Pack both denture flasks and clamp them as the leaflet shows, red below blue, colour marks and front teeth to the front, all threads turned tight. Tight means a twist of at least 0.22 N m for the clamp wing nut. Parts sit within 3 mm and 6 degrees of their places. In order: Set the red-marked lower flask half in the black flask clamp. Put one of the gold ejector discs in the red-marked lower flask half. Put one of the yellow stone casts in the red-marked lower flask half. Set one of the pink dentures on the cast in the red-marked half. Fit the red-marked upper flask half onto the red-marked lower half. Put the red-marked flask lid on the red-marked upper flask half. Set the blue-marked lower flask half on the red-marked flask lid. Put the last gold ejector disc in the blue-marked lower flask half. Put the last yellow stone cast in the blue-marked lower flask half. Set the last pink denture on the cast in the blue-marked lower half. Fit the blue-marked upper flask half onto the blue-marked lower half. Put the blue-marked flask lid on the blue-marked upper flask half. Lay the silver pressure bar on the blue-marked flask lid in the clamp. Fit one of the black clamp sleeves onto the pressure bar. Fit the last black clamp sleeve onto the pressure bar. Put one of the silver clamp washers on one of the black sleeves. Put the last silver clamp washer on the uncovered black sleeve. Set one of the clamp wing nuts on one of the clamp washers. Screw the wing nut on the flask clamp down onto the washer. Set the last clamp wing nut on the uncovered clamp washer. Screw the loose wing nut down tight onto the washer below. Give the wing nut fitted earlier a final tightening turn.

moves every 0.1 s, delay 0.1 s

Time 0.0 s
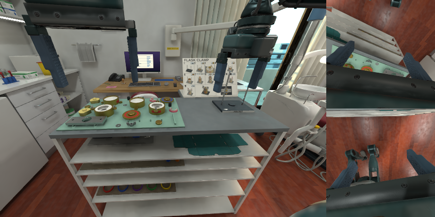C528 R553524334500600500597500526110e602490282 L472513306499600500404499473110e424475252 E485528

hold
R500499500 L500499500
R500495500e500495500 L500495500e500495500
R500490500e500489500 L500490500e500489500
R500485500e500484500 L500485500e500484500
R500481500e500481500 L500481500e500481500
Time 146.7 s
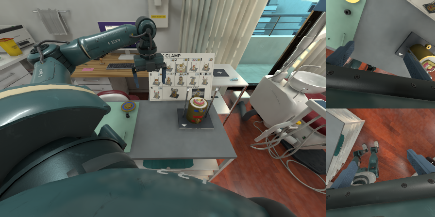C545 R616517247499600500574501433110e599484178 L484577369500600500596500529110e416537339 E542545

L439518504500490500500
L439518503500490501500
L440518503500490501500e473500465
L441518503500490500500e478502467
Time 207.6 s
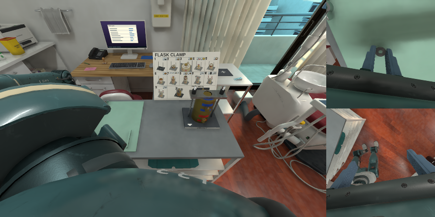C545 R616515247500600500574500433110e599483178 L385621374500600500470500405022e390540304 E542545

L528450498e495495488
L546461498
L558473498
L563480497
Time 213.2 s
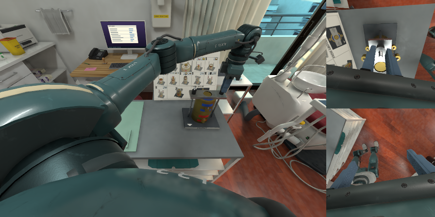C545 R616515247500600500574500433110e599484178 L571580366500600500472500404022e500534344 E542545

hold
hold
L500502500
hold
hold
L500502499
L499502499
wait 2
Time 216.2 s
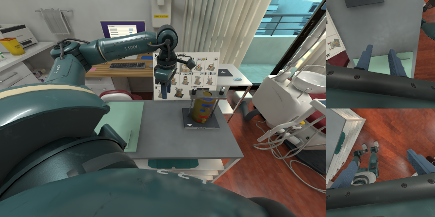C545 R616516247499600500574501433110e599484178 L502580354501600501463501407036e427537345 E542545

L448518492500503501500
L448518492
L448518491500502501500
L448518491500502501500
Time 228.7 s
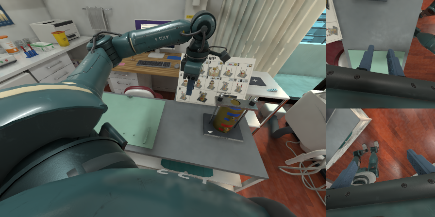C545 R616516247499600500574501433110e599484178 L524571349501600501463501407030e454534353 E542545

L439520491499495501500
L439522491499494501500
L439523491500494501500
L439523492500495500500
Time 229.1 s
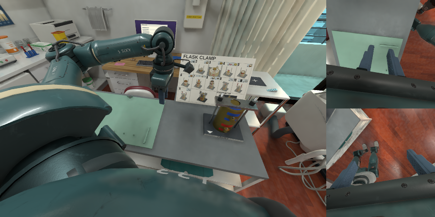C545 R616516247499600500574501433110e599484178 L498580345500600500471500404030e427537345 E542545

L440522492499495500500
L440522491499494501500
L440522491500494501500e454494441
L440522492500495501500e461494437
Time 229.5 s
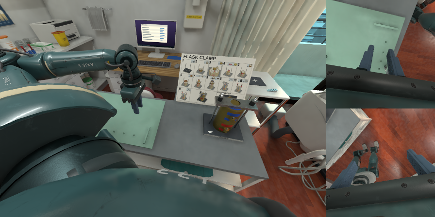C545 R616516247499600500574501433110e599484178 L471590341500600500479500402030e401536324 E542545

L441522492500495500500e468494434
L440522491500494501500
L440522491500494501500
L444527492500495501500
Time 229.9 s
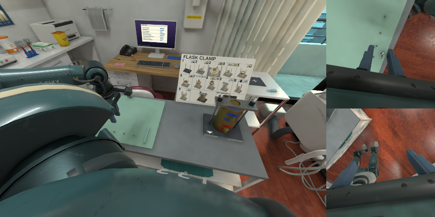C545 R616516247500600500574500433110e599484178 L446600337500600500487500401030e387534296 E542545

L453535494500496500500e496495465
L466539496500497500500e498501482
L482536498e500506499
L494525499
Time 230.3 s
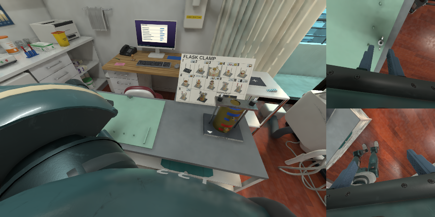C545 R616516247500600500574501433110e599484178 L428615334501600500492500400030e385531280 E542545

L499511500
hold
hold
hold
L501509500
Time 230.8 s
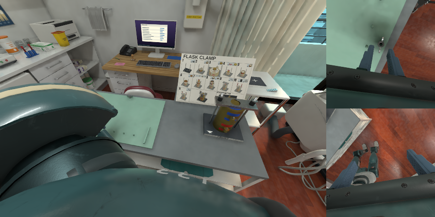C545 R616516247500600500574500433110e599484178 L427619334500600500492500400030e385532281 E542545

L502518499
L501518500
L500514500
L500511500
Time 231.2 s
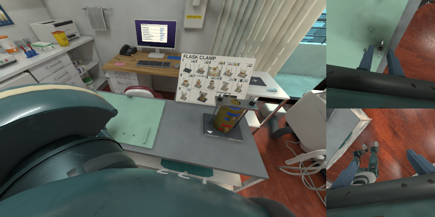C545 R616516247500600500574500433110e599484178 L428625334500600500492500400030e385533284 E542545

L500510500
L500506500e500506501
Le500504499
hold
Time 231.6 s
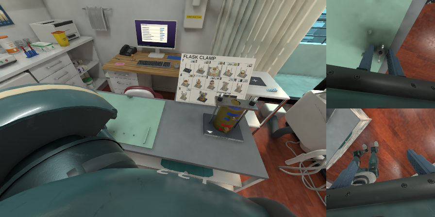C545 R616516247500600500574500433110e599484178 L428629334500600500492500400030e385534286 E542545

L500500500500499501479
hold
L500500499500500500500
hold
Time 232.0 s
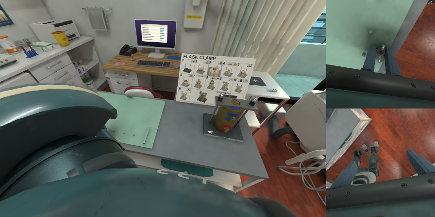C545 R616516247500600500574500433110e599484178 L428629334499600500493500400016e385534287 E542545

L500500500
hold
L500500500500500500504
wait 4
L500487500
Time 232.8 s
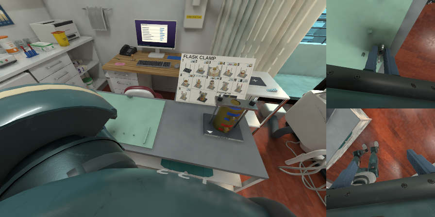C545 R616516247500600500574500433110e599484178 L428629334500600500493500400015e385534286 E542545

L501471500
L503456501e498491480
L508447502e498493481
L523448505e500498501
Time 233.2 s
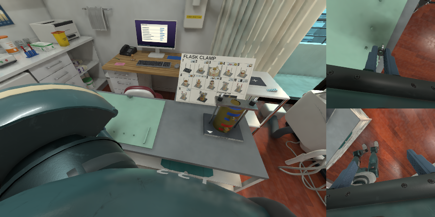C545 R616516247500600500574500433110e599484178 L428618334500600500493500400015e385531281 E542545

L539456509500501500500
L551466512
L557473513499501499500
L559476513
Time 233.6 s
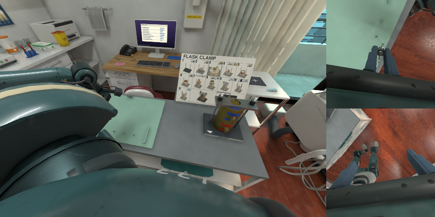C545 R616516247500600500574500433110e599484178 L443598338499600501492501400015e386531289 E542545

L559476513
L559476513500501500500
L559477513
L559477512500501499500
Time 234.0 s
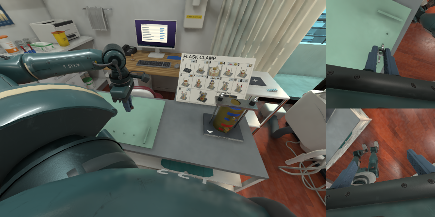C545 R616516247500600500574500433110e599484178 L468587343499600500491500400015e397535318 E542545

L558477512e552505550
Re501499499 L557477512e556499543
L558477513500501500500e559496536
L558478513e560496530
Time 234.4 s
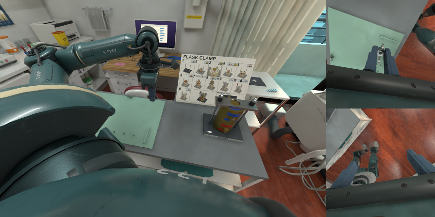C545 R616516247500600500574500433110e599484178 L493578349500600500490500400015e420538341 E542545

L558481512e560495523
L557485512501501499500e557492516
L557489512501502499500e555486510
L558493513e554483505
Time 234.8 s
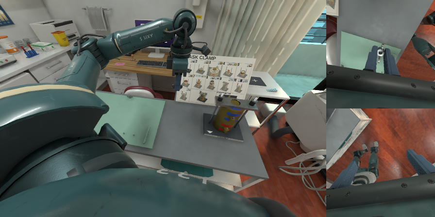C545 R616516247500600500574500433110e599484178 L518569355499600500489499401015e446535352 E542545

L557496513
L555500513
L553503512500501499500
L545504511
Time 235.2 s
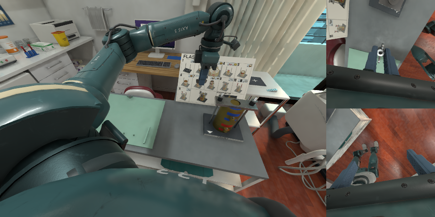C545 R616516247500600500574500433110e599484178 L543567360499600500488500401015e471529353 E542545

L535503509
L518502505
L505501502
hold
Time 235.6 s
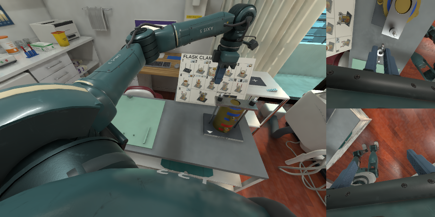C545 R616516247500600500574500433110e599484178 L558568363500600500487500401015e486529349 E542545

hold
B500499499
B504495491
B509487478
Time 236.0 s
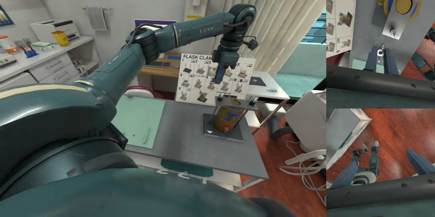C545 R616516247500600500574500433110e599484178 L558568364500600500487500401015e486529349 E542545

B514478465
B517473458
B517473457
B515478464
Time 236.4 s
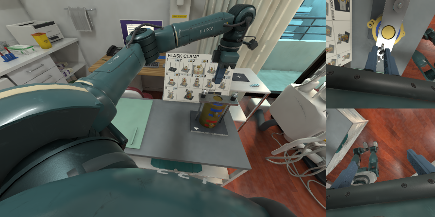C545 R616516247500600500574500433110e599484178 L558568364500600500487500401015e486529349 E542545

B510486476
B504494490
hold
hold
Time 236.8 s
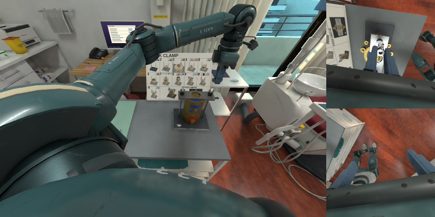C545 R616516247499600500574501433110e598484178 L558568364500600500487500401015e485529349 E542545

hold
hold
L501500500
hold
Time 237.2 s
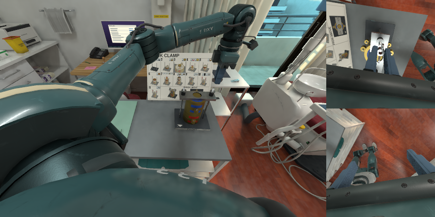C545 R616516247500600500574500433110e599484178 L558568364500600500487500401015e486529349 E542545

hold
hold
hold
L499500500
L498499500
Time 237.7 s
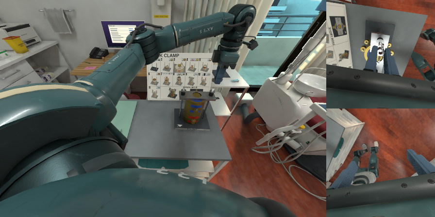C545 R616516247500600500574500433110e599484178 L558568364500600500487500401015e486529349 E542545

hold
hold
hold
L500501500
L500504500
